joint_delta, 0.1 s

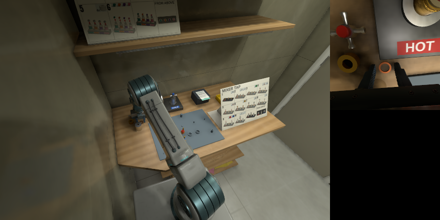R joints -17 58 -7 83 10 40 5, 641 122 12, 0 0 -100, 0 -100 0, 40. Torso joints 609. Base. Head -17 46. Camera 1 127 772, 67 -20 -72, -29 -96 0

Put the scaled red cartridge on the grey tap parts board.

R500478498508498513500500 B500500500
